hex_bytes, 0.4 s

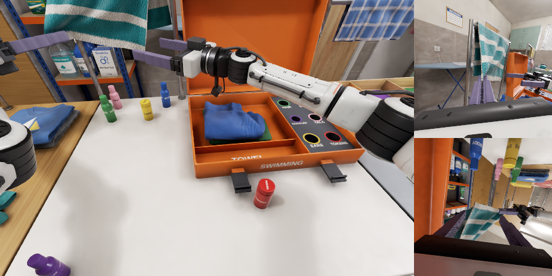R -151 166 549, -90 -3 44, -44 1 -90, 100. L -378 135 542, 64 -3 77, 74 -26 -62, 3. Base. Head -5 42. Camera 1179, 0 67 74, 100 0 0

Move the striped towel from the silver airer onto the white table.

8787A89408687AF80E381800800800800800800FFF800800800800800
